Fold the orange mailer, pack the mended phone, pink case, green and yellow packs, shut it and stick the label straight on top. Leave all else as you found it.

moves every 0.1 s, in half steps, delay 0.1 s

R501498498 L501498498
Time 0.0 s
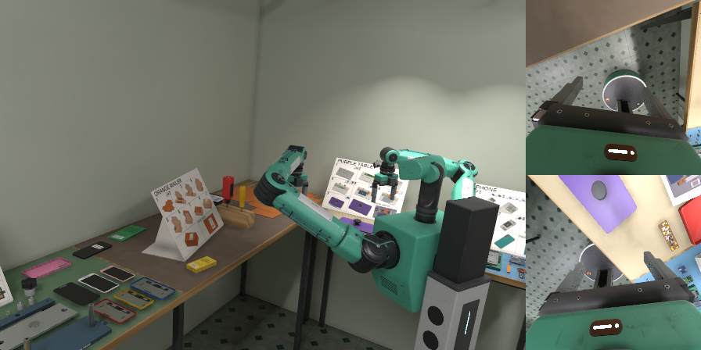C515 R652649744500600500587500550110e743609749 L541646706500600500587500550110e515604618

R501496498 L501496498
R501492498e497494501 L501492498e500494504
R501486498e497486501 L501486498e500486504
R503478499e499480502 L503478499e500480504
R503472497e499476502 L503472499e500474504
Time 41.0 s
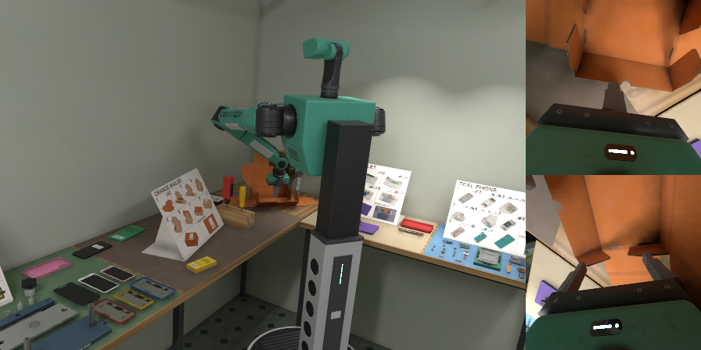C515 R557674847497597476473522594106e636580831 L533674809492595530596500527000e466572774

L613526497521500508500e604558532
L594530513519500505500e595552522
L567534532516500504500e573546511
L537536553510500502500e541556494
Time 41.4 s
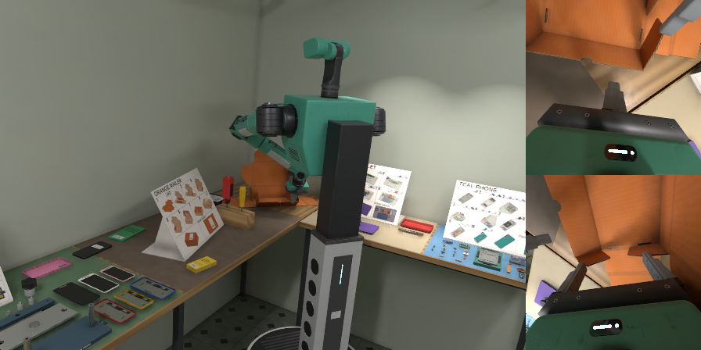C515 R557674847497597476473522594106e636580831 L554679808487589543596500528000e482581779

L513534565508500501500e521550489
L496510554510500502500e508520495
L492484538512502502500
L489476534516502504500
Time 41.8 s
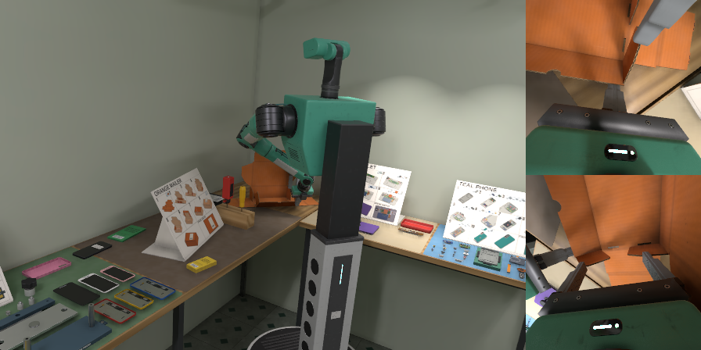C515 R557674847497597477473522594107e636580831 L559685820485585550596500528000e489590778

R503518499494500498480 L486480535519500505500e496502499
R500518504497500497500 L486486535517500507500e497508497
R499520508501500498460 L487492534511500504500e501504498
R498520506508500501500 L492494521
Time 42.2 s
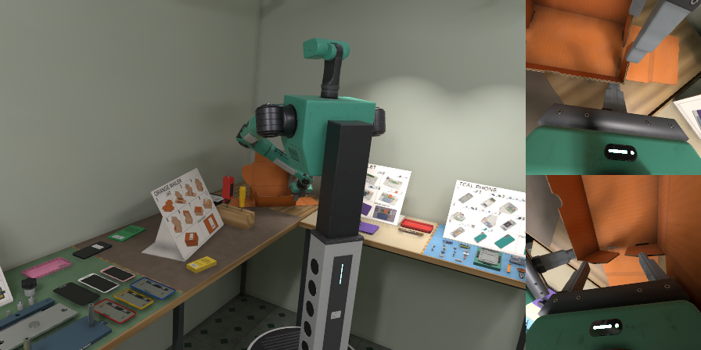C515 R557675850497598478473520594077e636580832 L556681828482578560596500527000e489589778

R499522502514500503486
R498524506518500505500
R499526504518500503500
R499528504514500503500
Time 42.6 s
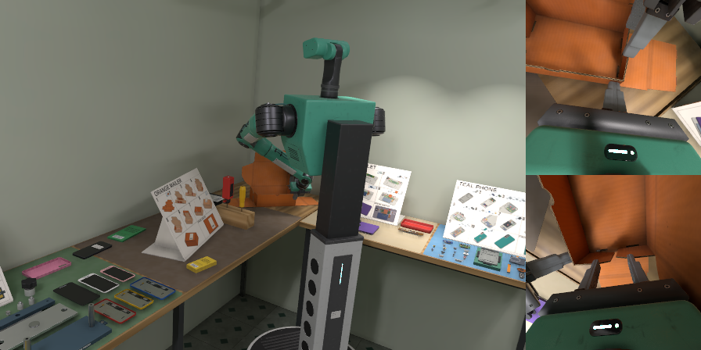C515 R556677852493599492473506596051e638579831 L556680830482577562596500527000e489589778

R497532501508498501500
R501532498
R501532498498500499503
R503532499498500499500
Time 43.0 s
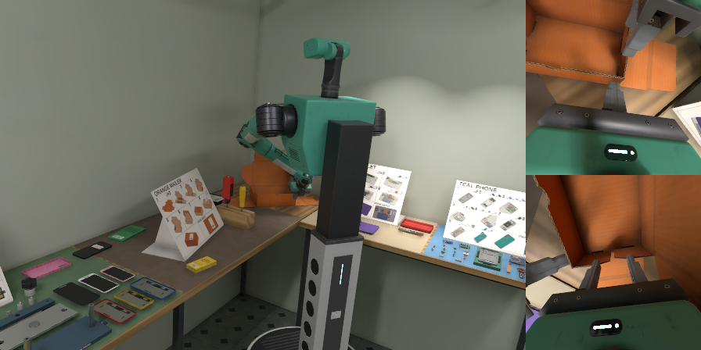C515 R555677852491600498472499596049e639579831 L556680830482577562596500527000e489589778

R503532499499500497503
hold
hold
R503532499499500497503
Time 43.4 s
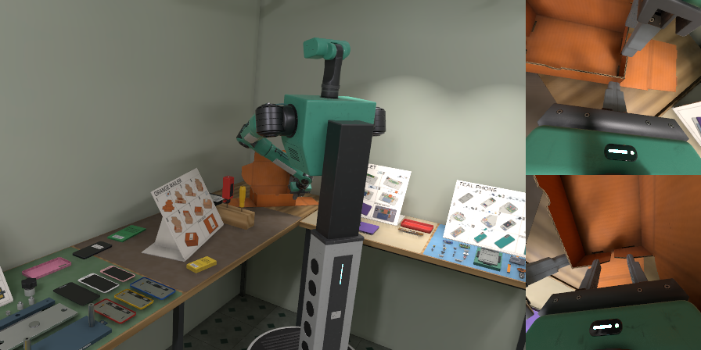C515 R555677852491600498472499596049e639579831 L556680830482577562596500527000e489589778

R503532499499500497503e487510499
L497502503
R503532499499500497503
L497502503
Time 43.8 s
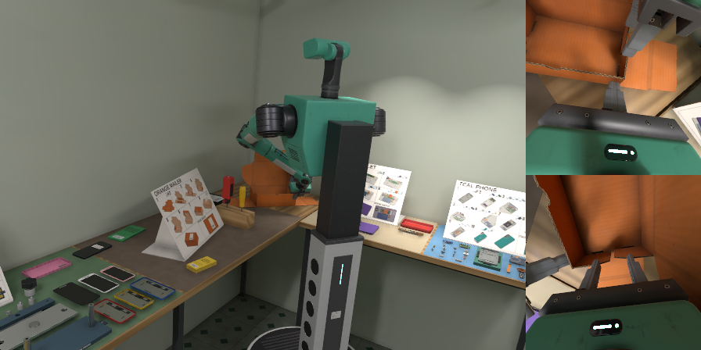C515 R555677852491600498472499596049e638578832 L556681830482577562596500527000e489590778

hold
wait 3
L498502467493500497500
L487506435483500493500e467498491
L443506431473500492500e427480484
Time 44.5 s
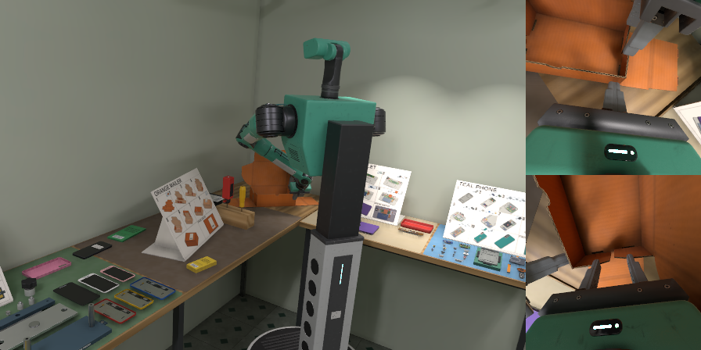C515 R555677852491600498472499596049e638578832 L555681825483579558596500527000e485589777

L397502439465500491500e392464473
L375500445461500489500e378456461
L372502455462500487500e384450455
L370504471466500489500e397454451
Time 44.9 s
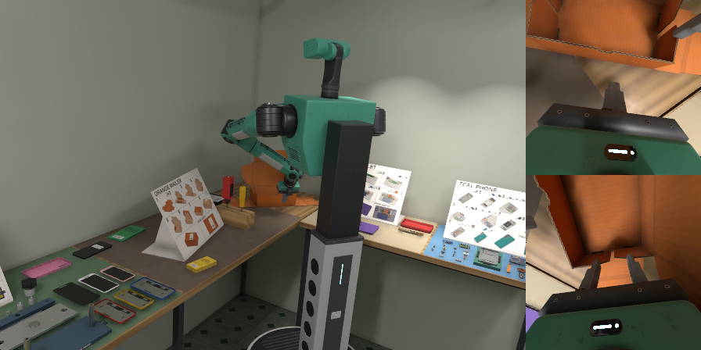C515 R555677852491600498472499596049e638578832 L534682812490592537596500527000e461580770

L371506491473500492500e416462452
L370510510481498495500e430470454
L367512523485498494500e442478456
L366514531485500494500e454482463
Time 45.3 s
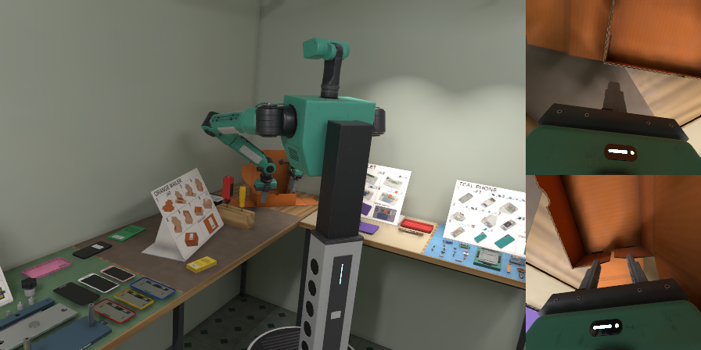C515 R555677852491600498472499596049e638578832 L505683811495598519596500528000e444574759

L369514535485500494500
L370514536487500495500
L370516536486500497500
L369516535486500497500
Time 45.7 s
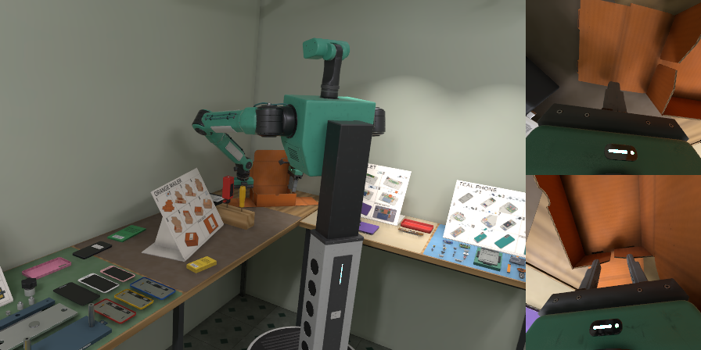C515 R555677852491600498472499596049e638578832 L476686819499600508596498528000e438575753

L378512532489502496500e500526494
L426508519493502497500e504516500
L480502507
hold
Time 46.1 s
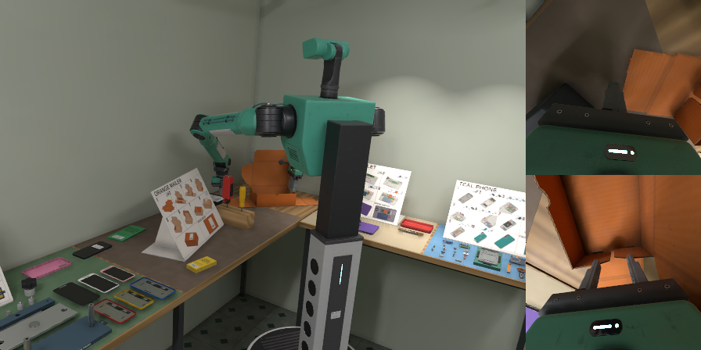C515 R555677852491600498472499596049e638578832 L456689824503600501596497528000e438578751

hold
hold
hold
L501502503
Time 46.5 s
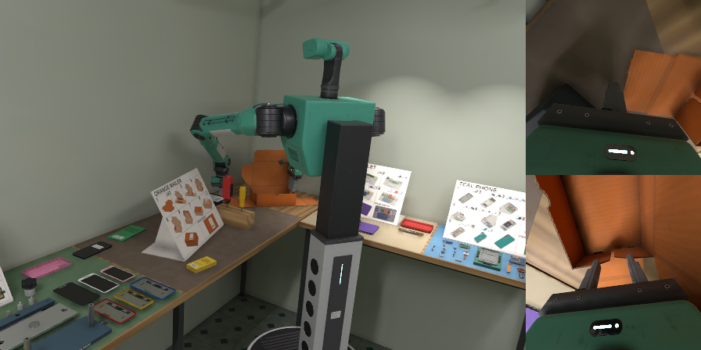C515 R555677852491600498472499596049e638578832 L456689824502600501596498527000e438578751

L503502503
hold
hold
hold
L508520501498500506500
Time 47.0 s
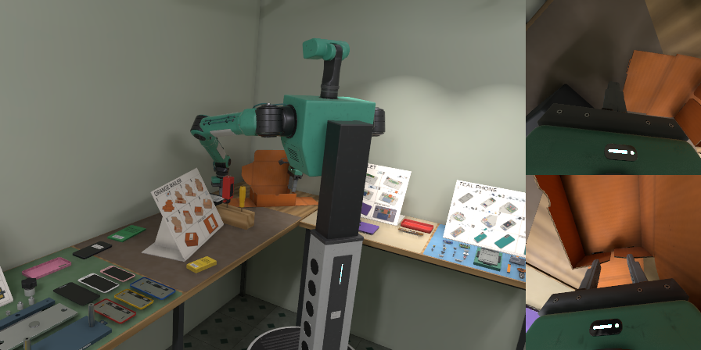C515 R555677852491600498472499596049e638578832 L456689824502600501596498527000e438578752

L518538505498500512500
L525528508
R507532498 L522508509
L517502507501500492500
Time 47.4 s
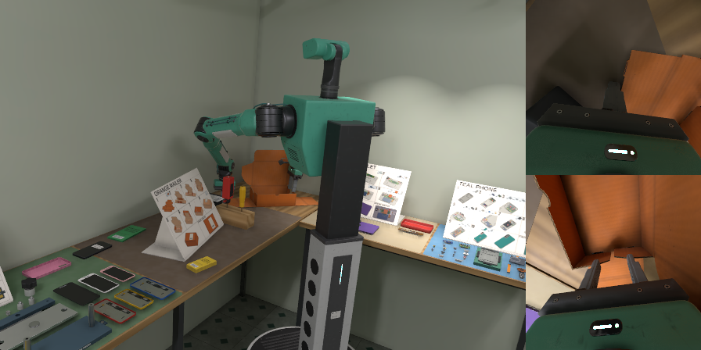C515 R555677852491600498472499596050e638578832 L459693824496600499596504527000e442581755

L511496504502500484500
L509484504502500477500
L513476505503498471500
L517472507502498467500
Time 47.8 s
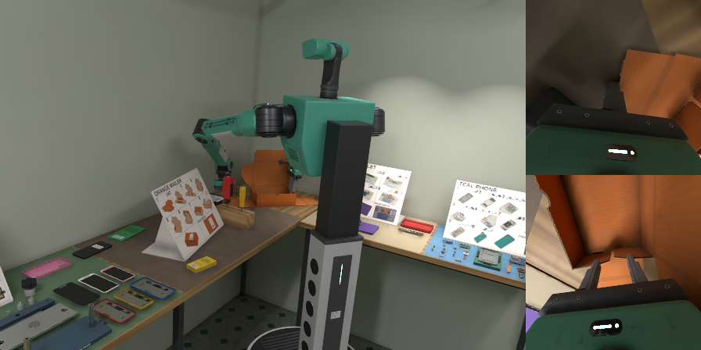C515 R555677852491600498472499596049e638578832 L460692825509600500596491528000e439583751

L519472507502498462500e488518476
L525474508502498456500e495528481
L529476509503496454500
L542478514502496456500
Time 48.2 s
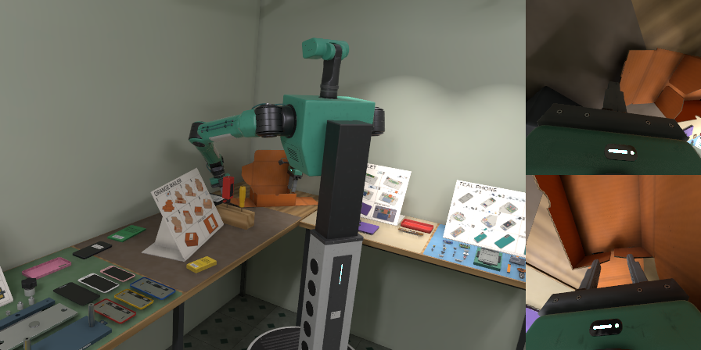C515 R555677852491600498472499596050e638578832 L462686825537593501589464529000e436588745

L556484517502496462500
L567494520502496467500
L566508519501496470500
L537526514502496479500
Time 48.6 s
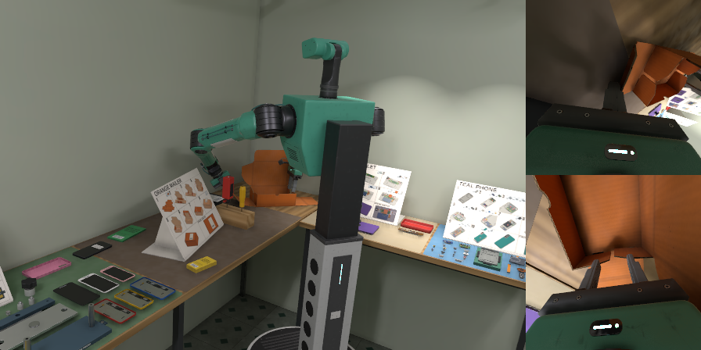C515 R555677852491600498472499596049e638578832 L472683828560580503575442531000e440596745

L529542509501496486516
L516526502
L510492502499498497540e499494504
L510472502499500497528
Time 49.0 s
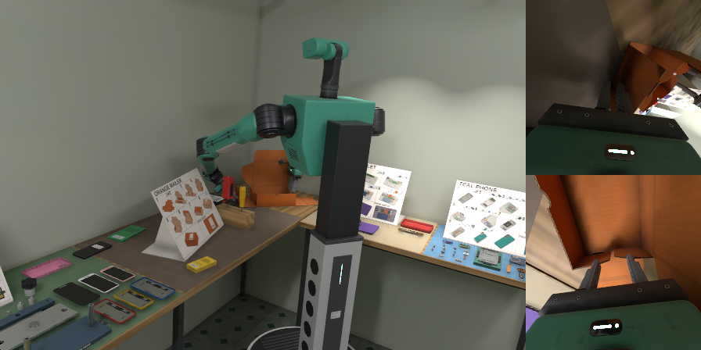C515 R555677852491600498472499596050e638578832 L476688829567574505569435533026e444600746

L516468504501500496534
L526472506500498494500
L531478508501498492516
L538482508501498492500
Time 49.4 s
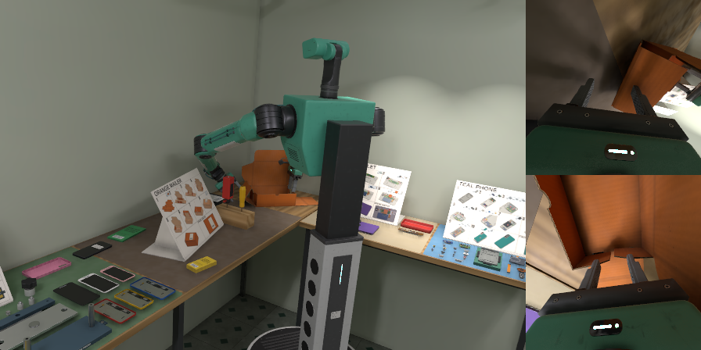C515 R555677852491600498472499596050e638578832 L480682829570571505566433533079e441598745

L543486510
L549488512499500497500
L552490516498502499488e517494522
L554488517499502502500e514488525
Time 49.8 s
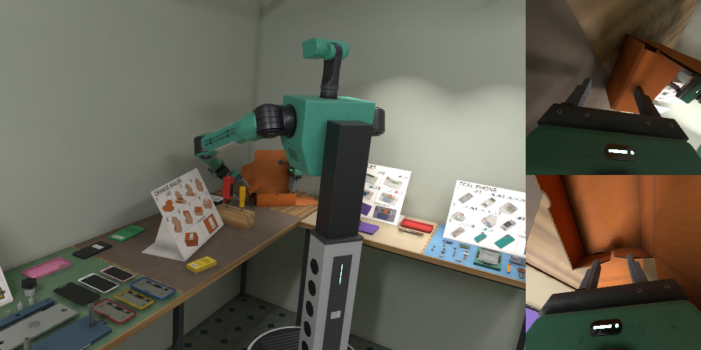C515 R555677852491600498472499596050e638578832 L488679831572569507563430534080e442599745

L553486518500502506478
L551492524498504516500
L543498527499504530494
L530506522511504554500
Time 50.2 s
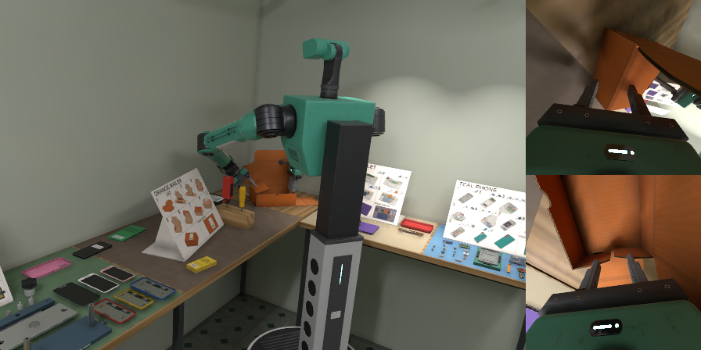C515 R555677852491600498472499596050e638578832 L500676836567574505569436532050e446593753

L519514512524504576500
R507524498 L508522507525502585494
R505508498 L498532510518496586500e592394596
R503500497 L495538518521490573497e600444580
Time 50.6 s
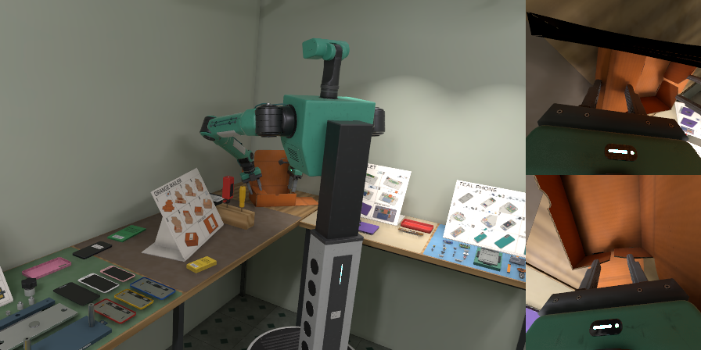C515 R555677852491600498472499596050e638578832 L503679838526595516592471525044e449576763

R501500498 L492532521535492543500e544510526
R500502496 L490530515539498522490e498552489
L486526509534500511500e480566473
L483520504526500506483e480560473
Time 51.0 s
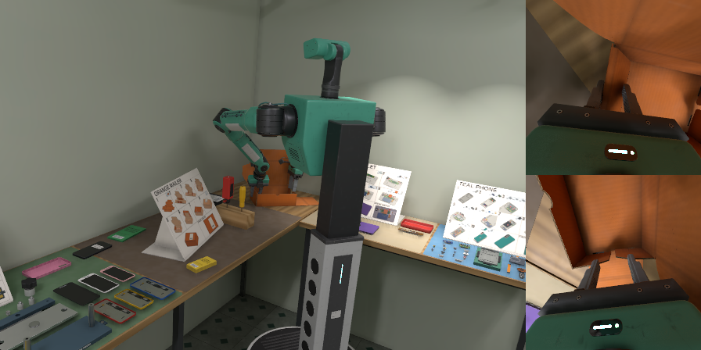C515 R555676852492600497472500596052e638577832 L502686843489592538596500527033e460573771

L477508499e476534474
L476502495503498503490e483518483
L481500495499498504490
L486498497499498504490
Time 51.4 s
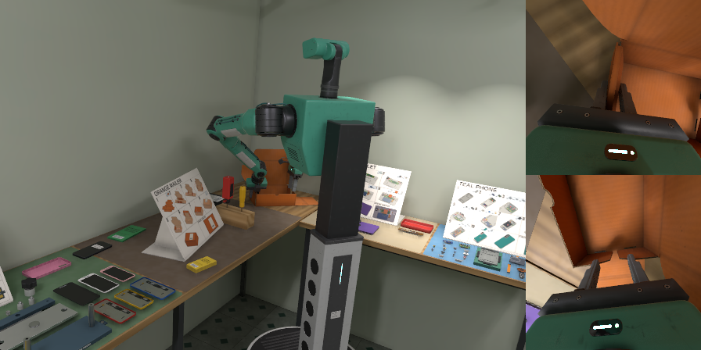C515 R555676852492600498472500596052e638577832 L499687843489586549596498526020e454580765

L490500498498498506491
L493506497
L494518498
L493530497
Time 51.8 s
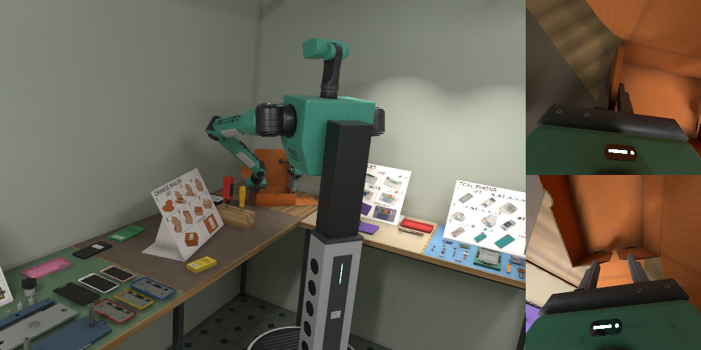C515 R555676852492600497472500596052e638577832 L498686843488586549596498526014e454580765

L493542497499498504495
L493552497
L493554497
L493544497498498499500
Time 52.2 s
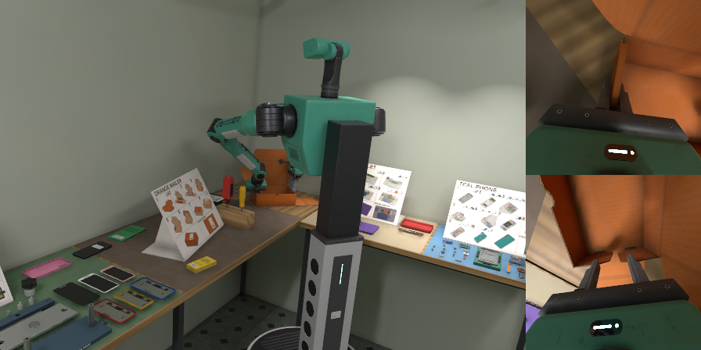C515 R555676852492600497472500596052e638578832 L498690843487586549596500527011e456584765

hold
hold
L492538499501498503497
hold
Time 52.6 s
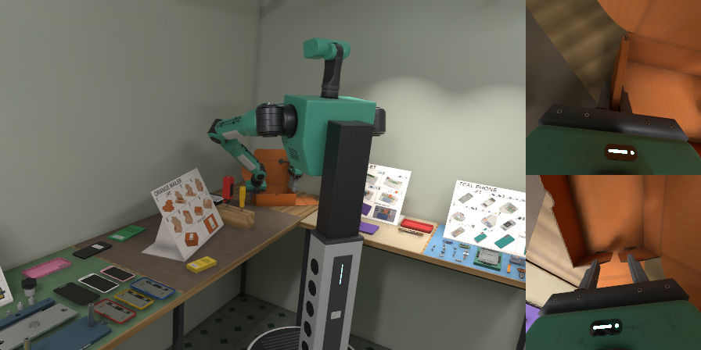C515 R555676852492600498472500596052e638578832 L498691843487587547596499527011e456584765

hold
hold
R500500500 L494520500504498501509e506512500
R501496498 L494504500
R499496497 L494492500
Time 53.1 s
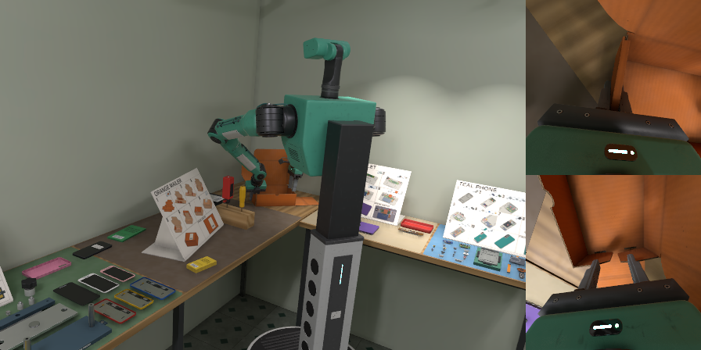C515 R555676852492600497472500596052e638578832 L498691843488587547596499527018e456583766

L495482502505498504489
L496480499504500501500
L497482497502500501500
hold
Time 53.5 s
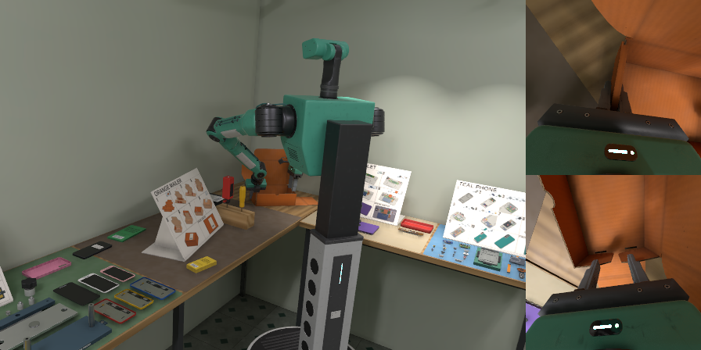C515 R555676852492600497472500596052e639577832 L497688843486587548596500527010e454581765

L503498499
L501510498
L501522498
L499528497e514520503
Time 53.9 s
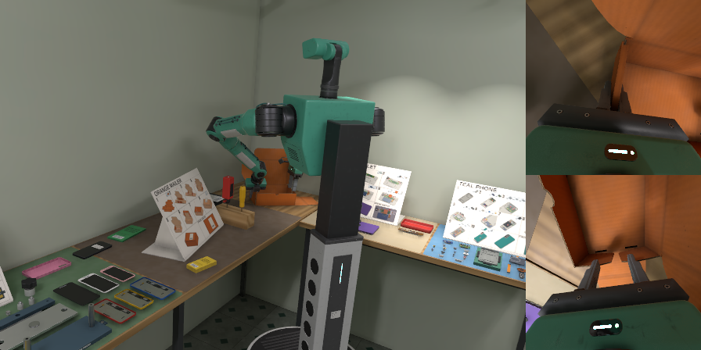C515 R555676852492600497472500596052e639577832 L497689843486587548596501527009e455582765

L498532495501500498500
L498538495
L498544495
L498544495
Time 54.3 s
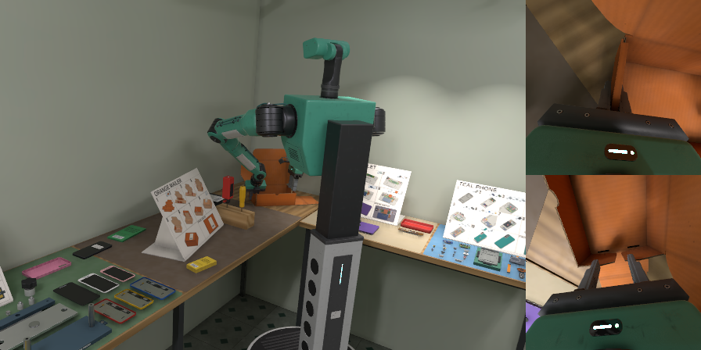C515 R555675851492600498472500596052e639577832 L497690843486587548596500528010e456583765

hold
hold
hold
R499474502 L500518500
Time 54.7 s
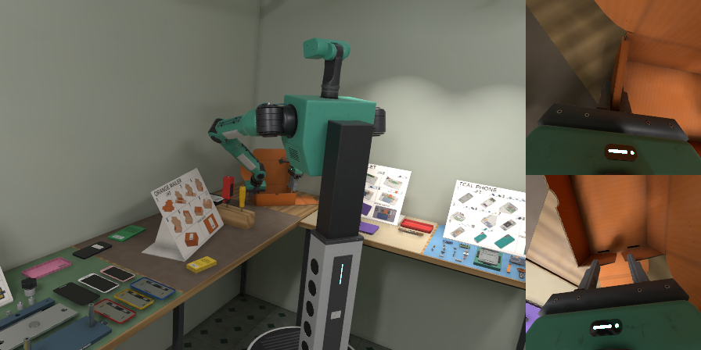C515 R555676851492600498472500596052e638577832 L498691843487588545596500528010e457583766

R502450501500502500492 L504502501507500503495
R507452498500512500500 L505498504508500501495
R516466493499524497485 L503498503508500501495
R524478492499534497500 L501496498e503506499
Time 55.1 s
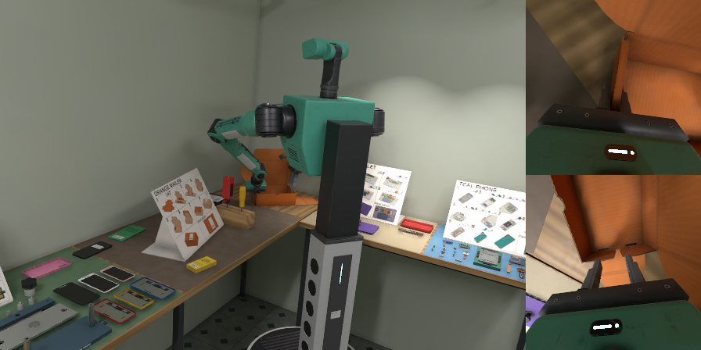C515 R556668852492600498478500598035e643573832 L498691844487588546596500527009e456583766

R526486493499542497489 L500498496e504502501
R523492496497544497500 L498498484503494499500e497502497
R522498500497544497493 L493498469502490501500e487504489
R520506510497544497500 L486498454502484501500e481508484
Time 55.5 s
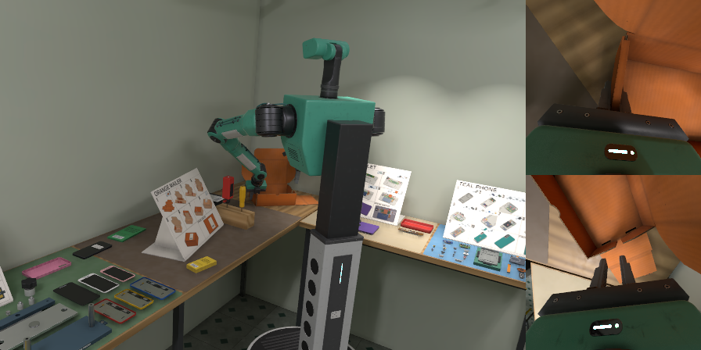C515 R561665851493600499510502600016e648571831 L498690842485587547595500530009e455583764

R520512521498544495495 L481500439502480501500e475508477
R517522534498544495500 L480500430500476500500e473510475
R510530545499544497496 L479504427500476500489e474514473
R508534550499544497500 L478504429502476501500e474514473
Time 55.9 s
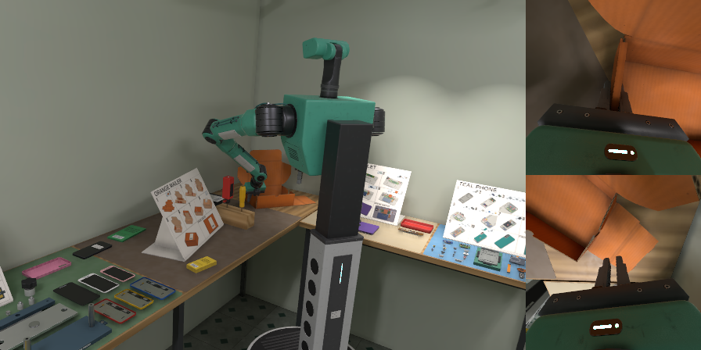C515 R566669857496600499543503590004e647574831 L494690828478587544589500545011e448584759

R506534550499544497495 L480504430502476501500e478514474
R509536544500544496500 L482504431502476501500
R508538540500542496500 L483504438501478503500
R506540524499524497500e468526498 L488504454501484503500
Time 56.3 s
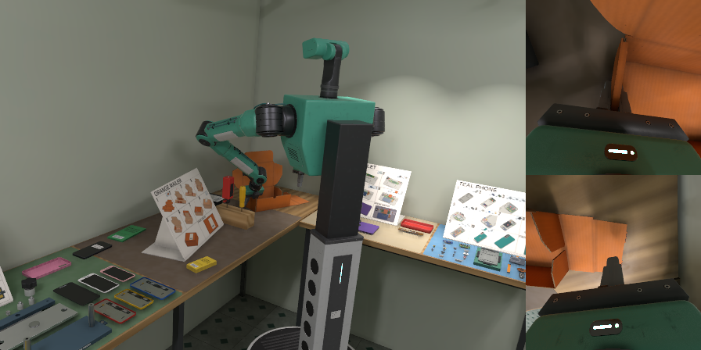C515 R568677868498600499570502571000e641580831 L490690814470587540580500560009e442586753

R503542514500508500500e474526496 L491504469502490501500
R500546504e476528495 L495506481
R501544498 L497512492501498503500
R499526497 L498522495
